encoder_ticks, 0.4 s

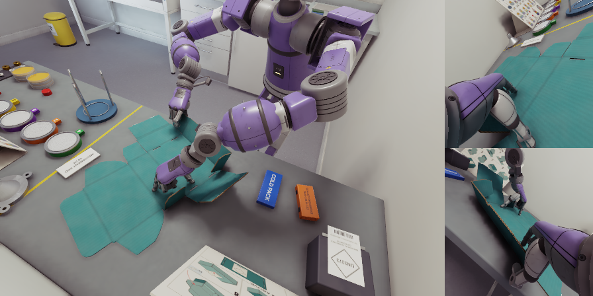R joints 64 61 -59 128 24 -47 46, 473 -137 821, 22 12 -97, 86 45 25, 26, tips 16 19 108, 16 76 108, 6 44 74, -10 40 66. L joints 120 22 -117 68 82 -29 27, 668 59 813, 1 0 -100, -87 49 -1, 72, tips 15 14 122, 15 -103 125, 6 -43 74, -10 -40 66. Torso joints 379. Base. Camera 844 378 1378, -53 -42 -74, -68 73 8
2778,2748,1373,3502,2325,1509,2574,26,16,19,108,16,76,108,6,44,74,-10,40,66,3409,2297,717,2821,2985,1715,2359,72,15,14,122,15,-103,125,6,-43,74,-10,-40,66,379,0,0,2048

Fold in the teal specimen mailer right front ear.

2782,2744,1372,3496,2330,1509,2570,31,15,15,108,16,80,109,6,44,74,-10,40,66,3398,2295,714,2812,2984,1721,2355,71,17,10,124,15,-110,122,6,-44,74,-10,-40,66,378,0,0,2048
